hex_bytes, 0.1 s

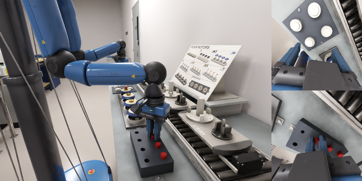R 56 315 444, 0 100 0, 84 0 -55, 16. L -110 232 1115, 0 100 0, 84 0 -55, 94. Base. Camera 322, -1 31 95, 100 3 0

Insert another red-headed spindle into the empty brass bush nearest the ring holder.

8018027AB800800800FEB800800800800800800000800800800
